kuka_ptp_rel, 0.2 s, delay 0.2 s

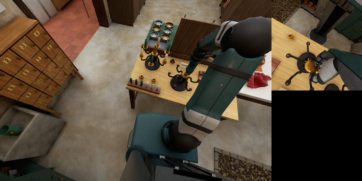R joints 13 33 104 43 -168, 557 -135 237, 55 -25 -80, -73 33 -60, 31, tips 15 25 124, 24 70 126, 7 72 125. Torso joints 735. Base. Camera 0 184 886, 43 8 -90, 17 -98 0

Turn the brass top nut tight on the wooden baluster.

PTP_REL {A1 -1.02, A2 1.74, A3 -3.07, A4 1.37, A5 22.97}
GRIP(12.6)
SET_thumb({thumb_x -0.1, thumb_y 11.8, thumb_z -2.9})
SET_index({index_x -0.7, index_y -5.0, index_z -1.8})
SET_middle({middle_x 0.0, middle_y -6.0, middle_z -1.0})
